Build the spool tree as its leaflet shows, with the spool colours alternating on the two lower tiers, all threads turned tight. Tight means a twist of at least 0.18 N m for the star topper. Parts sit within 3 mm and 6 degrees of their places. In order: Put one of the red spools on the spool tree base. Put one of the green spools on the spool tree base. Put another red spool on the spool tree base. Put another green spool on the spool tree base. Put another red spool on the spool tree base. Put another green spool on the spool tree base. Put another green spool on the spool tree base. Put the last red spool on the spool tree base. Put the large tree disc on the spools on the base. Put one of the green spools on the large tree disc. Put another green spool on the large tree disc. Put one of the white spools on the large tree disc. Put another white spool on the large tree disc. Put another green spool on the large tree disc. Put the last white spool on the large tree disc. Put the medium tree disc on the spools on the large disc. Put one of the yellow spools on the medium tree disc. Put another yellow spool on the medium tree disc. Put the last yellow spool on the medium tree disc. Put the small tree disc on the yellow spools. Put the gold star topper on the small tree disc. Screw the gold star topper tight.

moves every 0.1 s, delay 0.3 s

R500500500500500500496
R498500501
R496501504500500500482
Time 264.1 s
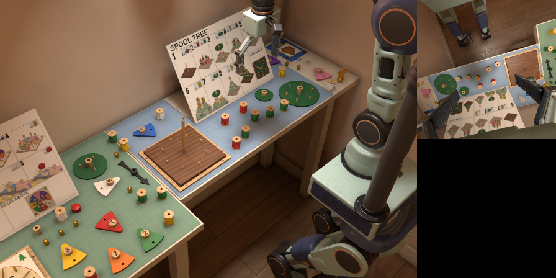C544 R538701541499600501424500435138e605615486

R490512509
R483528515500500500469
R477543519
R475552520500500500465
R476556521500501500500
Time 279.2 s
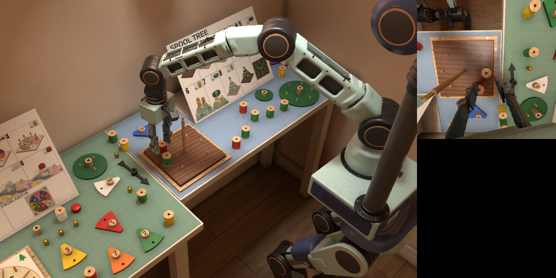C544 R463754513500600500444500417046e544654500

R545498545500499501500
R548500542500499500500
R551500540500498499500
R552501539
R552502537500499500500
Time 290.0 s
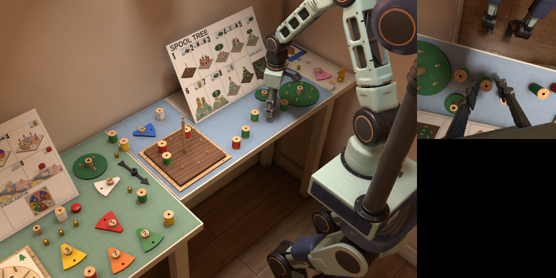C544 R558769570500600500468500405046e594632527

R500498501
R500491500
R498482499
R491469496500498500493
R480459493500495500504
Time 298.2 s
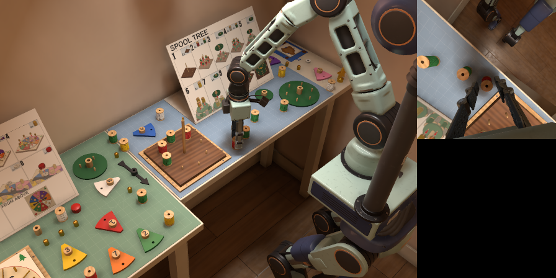C544 R525769530501600500516500401041e577631514

R500493500
R499485499500500500493
R492476495500500500504
R482471489500501500500
R469470481500502500500
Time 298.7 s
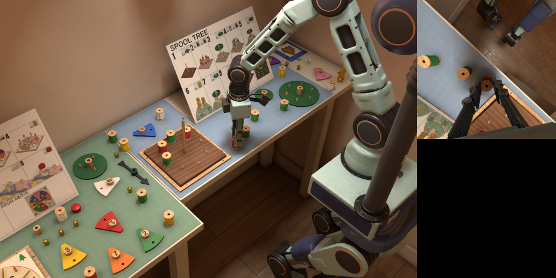C544 R525767530500600500516500401029e578630513

R460473474500502500500
R454476471500502499500
R452479470500503500500
R451482470500503500500e476511495
R452485470500502501500
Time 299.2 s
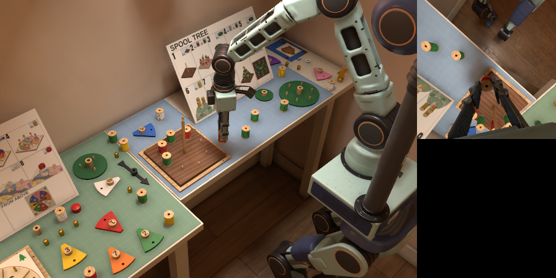C544 R510752520500600500514500401029e578627506

R455490472500502501500
R461494475
R473501483
R485507491
R494507497
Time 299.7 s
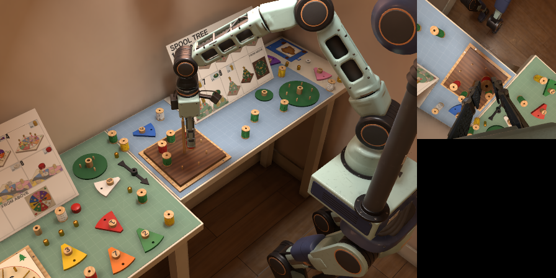C544 R485743504501600500509500400029e564634502

R498504500
R500503500
hold
hold
R500500500
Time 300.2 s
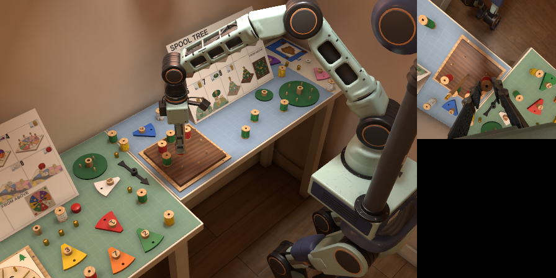C544 R479746500500600500509500400029e558639500

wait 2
R501507500
R502515500500501500500
R502525500
R502529500
R502527500
R501519500
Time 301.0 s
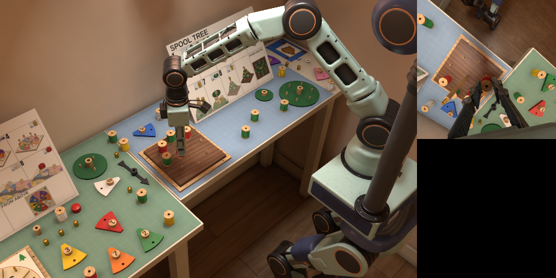C544 R479749500500600500508500400029e557639501

R501514500
R500511500
R500509500
R500507500
R500504500
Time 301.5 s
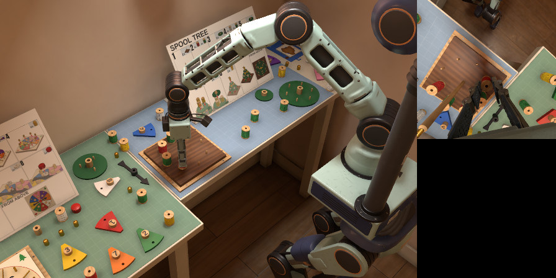C544 R480761500500600500508500400029e553644502

hold
hold
R500501500500500500517
hold
R500500500
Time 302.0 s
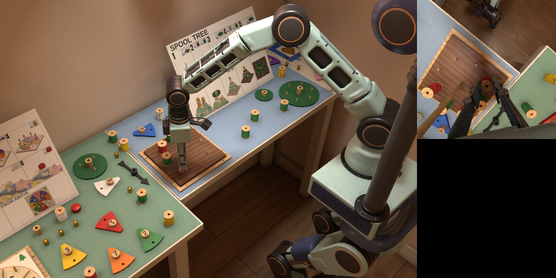C544 R480764500500600500508500400029e552645502

R500498500
R500491500
R500483499
R504476495
R510474493
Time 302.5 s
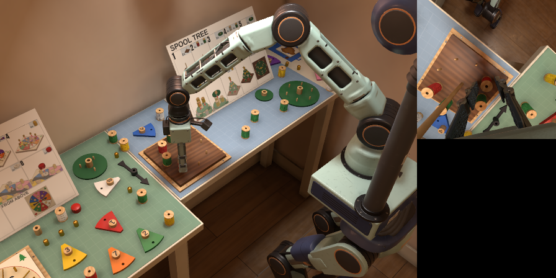C544 R480764500500600500508500400046e552645502

R523479501
R537487513500501499500
R546493525499502499500
R548496534499502500500
R548499540500502500500
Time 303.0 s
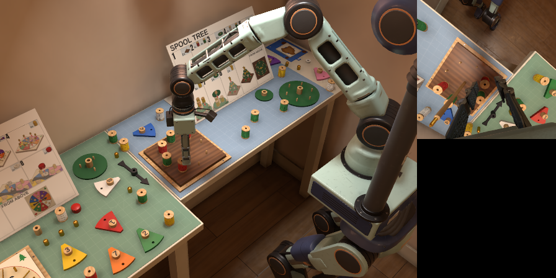C544 R485753499499600500508501400046e560637500

R546501541500502499500
R545502543500502499500
R543503544500502499500
R542505544500502499500
R538506542500502499500
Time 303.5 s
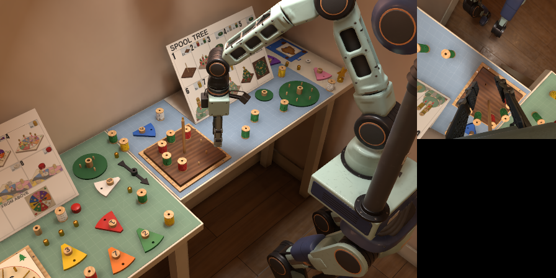C544 R510751518499600500505500400046e578627504

R530508534
R520509524
R511508513
R504505504
R500503500
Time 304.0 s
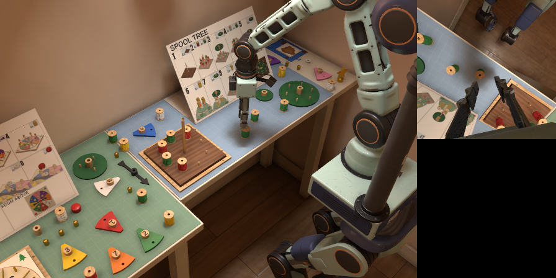C544 R531754540500600500501500400046e588625510

hold
hold
R500500500
hold
hold
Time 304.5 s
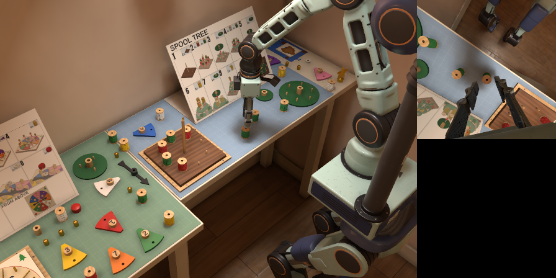C544 R534757544500600500501500400046e588626512

R500507500
R500515499
R500522499
R500524499
R500520499
R499513500
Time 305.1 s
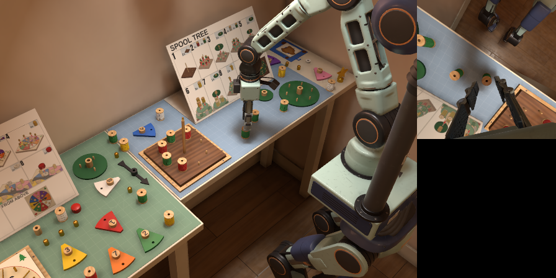C544 R534761544500600500501500400046e586627514

R500505501
hold
hold
hold
R500500500500501500478
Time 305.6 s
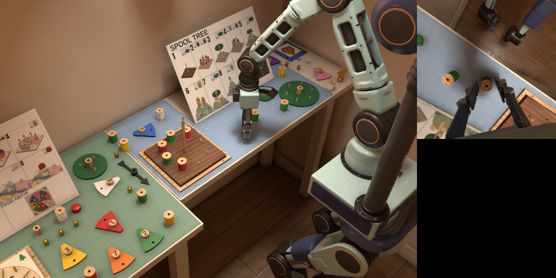C544 R534769544500600500501500400046e582631518

hold
hold
R499499500
R499492500
R498484499
R491474497500500500493
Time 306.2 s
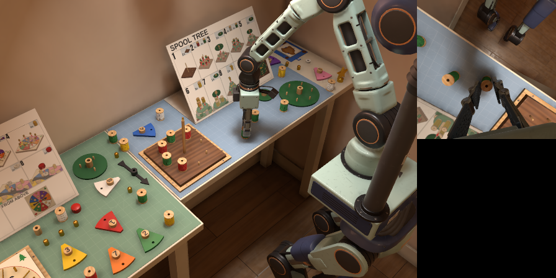C544 R534769544500600500501500400029e582631518

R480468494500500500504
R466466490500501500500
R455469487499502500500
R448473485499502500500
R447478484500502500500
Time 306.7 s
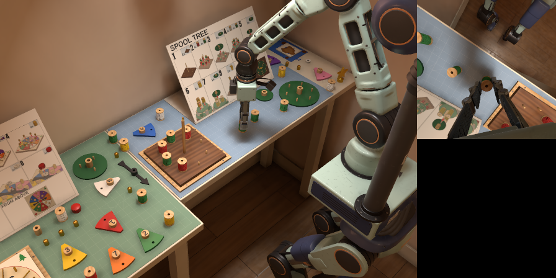C544 R529758542500600500500500400029e585627513

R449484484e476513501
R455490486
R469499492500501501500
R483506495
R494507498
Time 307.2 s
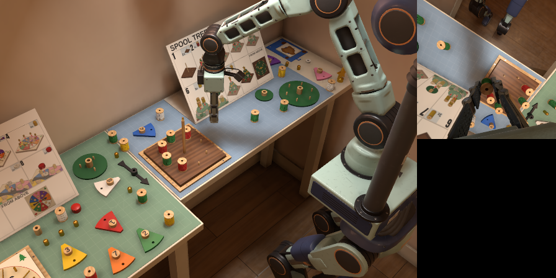C544 R503744534501600500497500400029e575631510

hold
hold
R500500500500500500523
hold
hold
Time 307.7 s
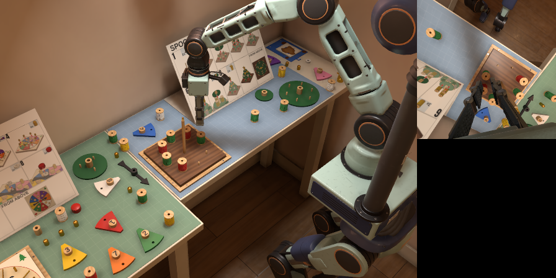C544 R494745531500600500496500400023e569635511

R500501500
R500507500
R501514500
R501525501
R501532501
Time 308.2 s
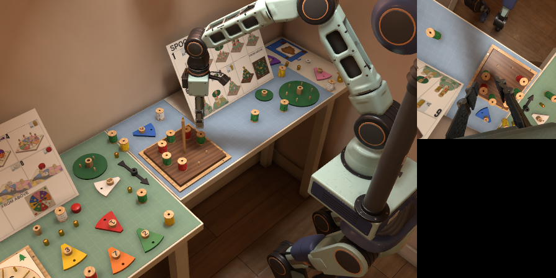C544 R494745531500600500496500400046e569635511

R501533500
R500526499
R500517500
R500511500
R500505500
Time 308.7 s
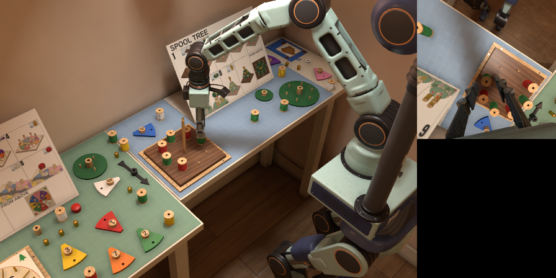C544 R494759531501600500496500400046e564640514

hold
hold
hold
R500501501500500500478
hold
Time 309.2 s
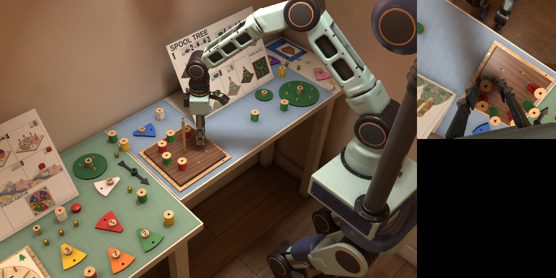C544 R494764531500600500496500400046e562642515

hold
hold
hold
hold
R500501500500500500493
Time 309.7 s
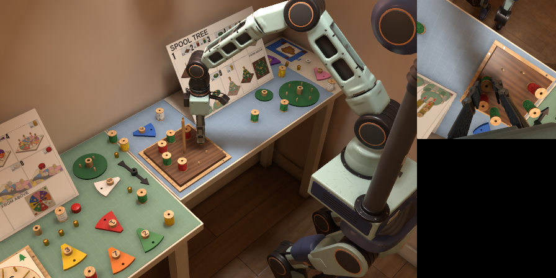C544 R494765532500600500496500400029e562642515

R500501500500500500504
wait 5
R500501500500500500517
hold
hold
R500499500
R499492500
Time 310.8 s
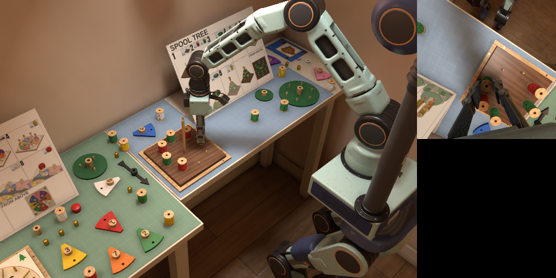C544 R494765532500600500496500400032e562642515

R501484500
R508479504
R517479510
R531482520500501500500
R544486528
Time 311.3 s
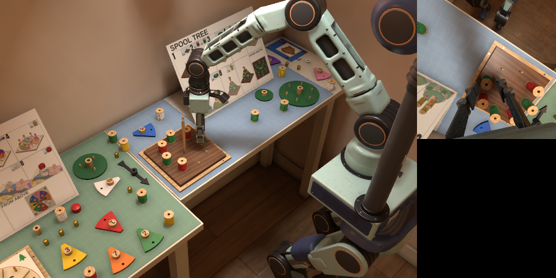C544 R494762532500600500496500400046e563641514

R551490532500502500500
R552493532
R553496532499502499500
R554497533500502499500
R553498532500502499500
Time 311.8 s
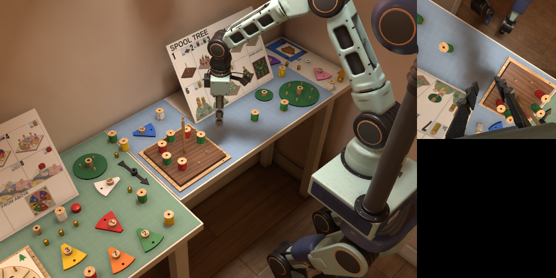C544 R513753543499600500494500400046e578631515

R553499532500502499500
R553500533500502500500
R553502533500502500500
R553504532500502499500
R549506530
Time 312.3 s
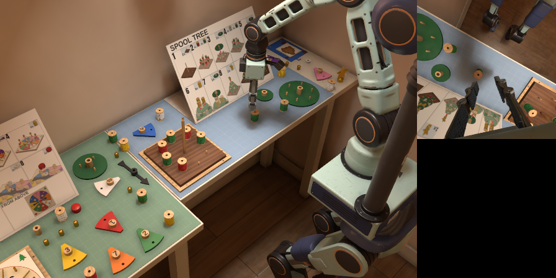C544 R542751561500600500491500400046e593626517

R538508524500501499500
R526510516
R514509508
R505506503
R500503500
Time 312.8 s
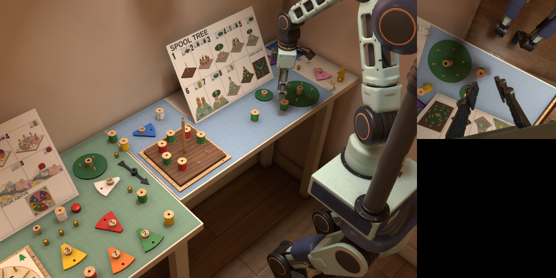C544 R568754578500600500488500401046e604627522

R499502499
hold
hold
hold
R500507500
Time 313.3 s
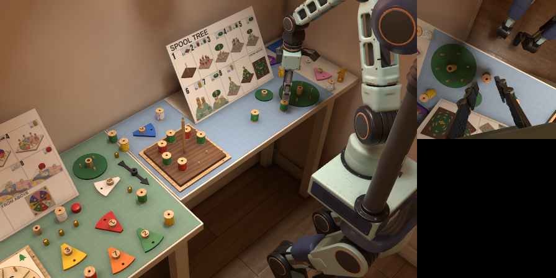C544 R572757580500600500488500401046e604628524

R500515500500500501500
R501522499
R501524499
R500520500
R500513501
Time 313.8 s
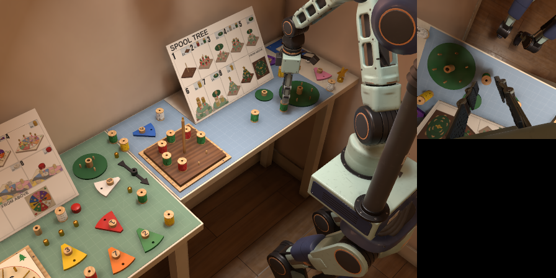C544 R572761580500600500488500401046e604629526

hold
R500501499
hold
R500500500
R500500500500500500478
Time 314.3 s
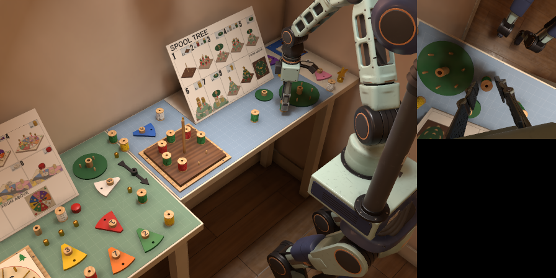C544 R572769580500600500488500401046e602633531

hold
R500500500
hold
R500499500
R500493500
R499486499500500500493
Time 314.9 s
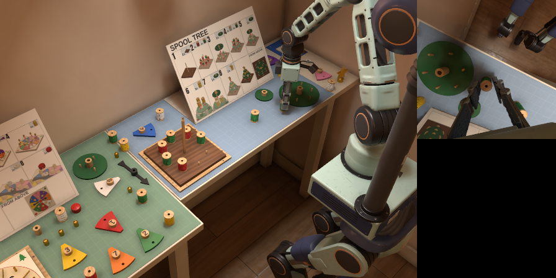C544 R572769580500600500488500401029e602633531

R493480495
R486478487500500499504
R474479476
R464481466
R458483462
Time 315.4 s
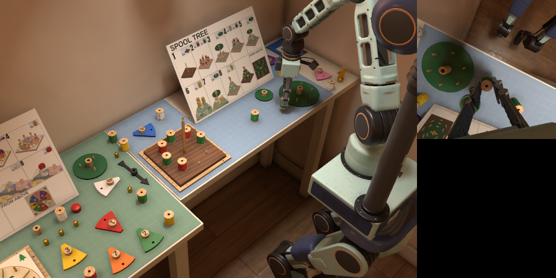C544 R571763579499600500488500401029e603630527

R457485461
R456487460
R456488460
R456489459500499500500
R456489460
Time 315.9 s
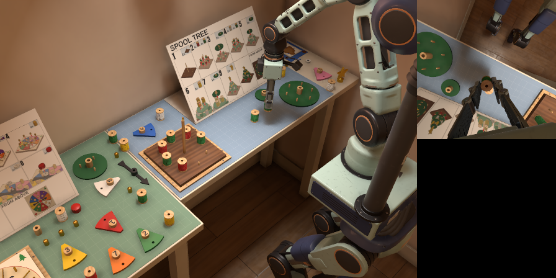C544 R552753561501600500488501401029e597624514

R456490461
R455491460499499501500
R456492460e483505496
R455492459
R456494460
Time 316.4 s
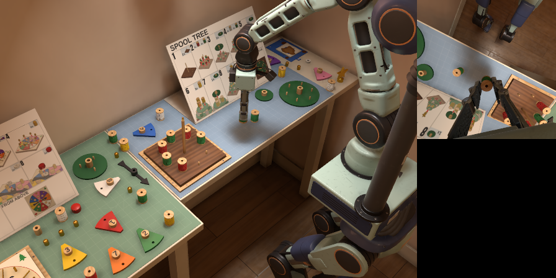C544 R528747539501600501489501401029e588623506

R455495459
R459498463
R465501468500499500500
R476504478
R486506487500500501500
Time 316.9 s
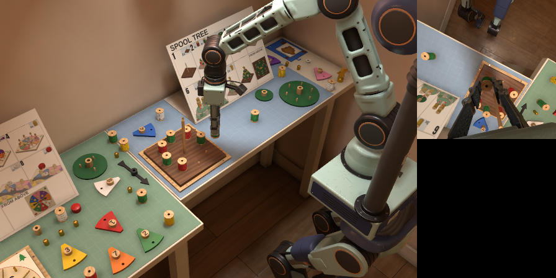C544 R504743516500600500489500401029e576627503

R494506495
R499505499
hold
R500501501
R500501500
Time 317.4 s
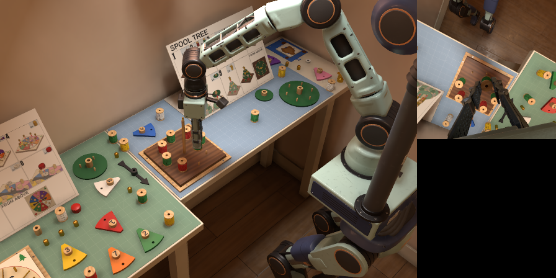C544 R492745505500600500490500401029e567631501

hold
hold
hold
R501506500
R502514499
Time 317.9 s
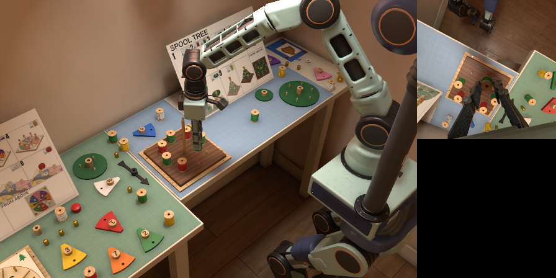C544 R492746505500600500490500401029e567632501

R502525499
R502530500
R502527500
R501519500
R500514500
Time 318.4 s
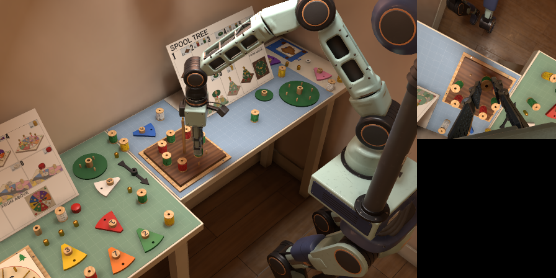C544 R493754505500600500490500401029e565633502

R500511500
R500509500
R500507500
R500504500
hold
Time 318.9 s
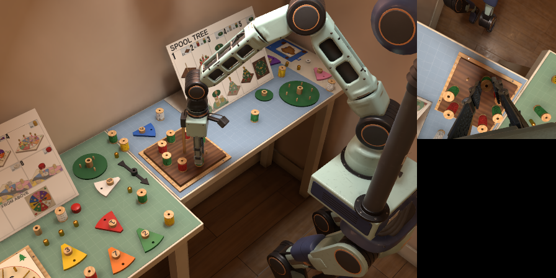C544 R493763505500600500490500400029e561637503

hold
R501502500500500500517
hold
hold
R500498500
R500491500
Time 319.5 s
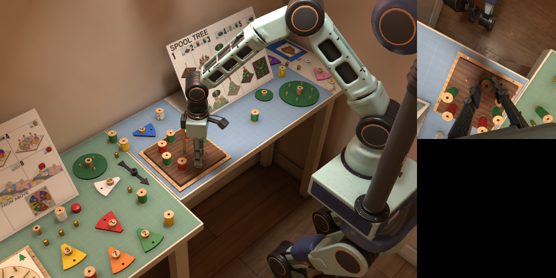C544 R493764505499600500490500401029e560638503

R499484498
R497479491
R494478480
R489482463500499499500
R485487449500498499500
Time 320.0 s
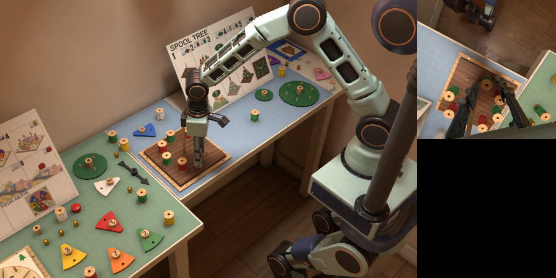C544 R493761505500600500490500401046e562637503

R483491441500498500500
R483494440500498500500
R483497440500498500500
R482499440500497500500
R482500440
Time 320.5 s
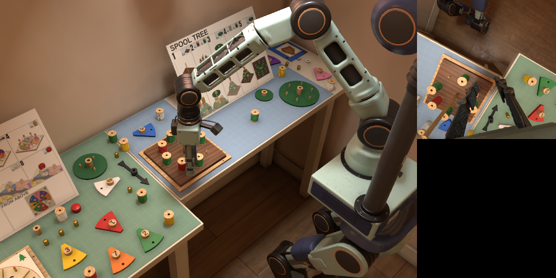C544 R487752483500600500492500400046e560635493

R482501439500498501500
R483504440500498501500
R484506444
R487508455499499500500
R491509469
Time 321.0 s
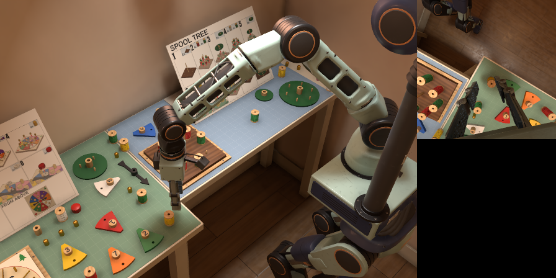C544 R477752450500600501496501400046e550642478

R495508484
R498506494e496505500
R499503499
hold
hold
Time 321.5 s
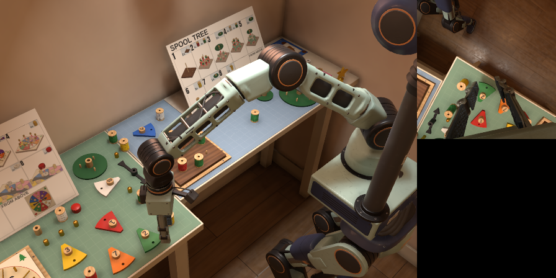C544 R472756429501600500498500400046e543652466

R500500500
B501503500
B504509500
B506517500
B508523500
B510527500
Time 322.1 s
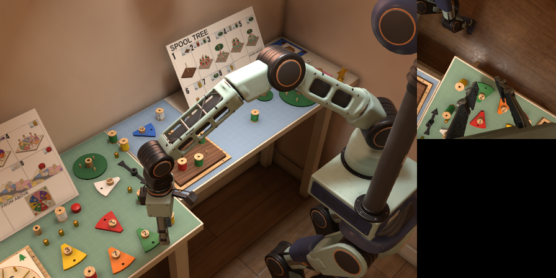C544 R471756428500600500498500400046e542652467

B512531500
B513533499
B512534499
B512534500
B512532500
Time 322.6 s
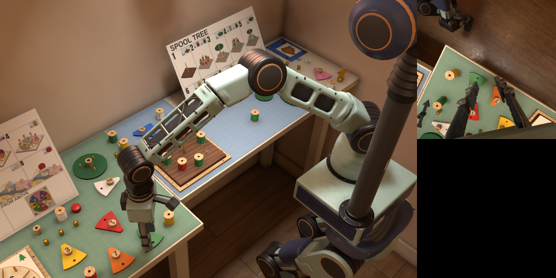C544 R458756424500600500498500400046e529652462

B511528500
B509523500
B507518500
B504512500
B502506500
